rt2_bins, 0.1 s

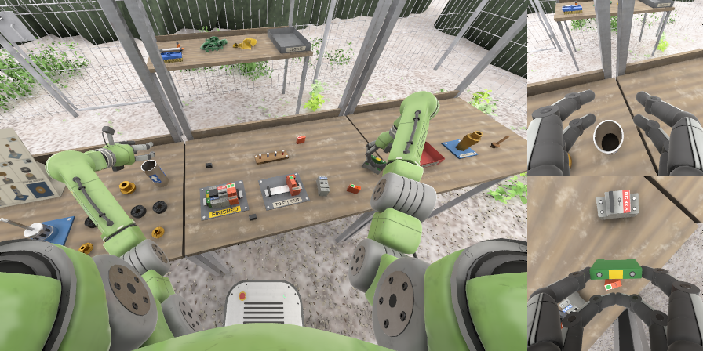R 571 -449 150, 0 0 -100, -65 -76 0, 56, tips 18 -35 146, 18 38 146, -18 5 138, -18 -4 138. L 587 469 212, 82 -7 -57, -9 -100 -1, 54, tips 18 35 147, 18 -35 146, -18 -35 146, -18 35 147. Base. Head 0 54. Camera 104 8 713, 58 0 -81, 0 -100 1

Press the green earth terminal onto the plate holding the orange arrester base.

0 128 127 127 129 128 128 171 128 128 128 128 128 128 128 128 128 128 128 128 128 127 128 129 128 128 146 128 128 128 128 128 128 128 128 128 128 128 128 128 127 128 128 128
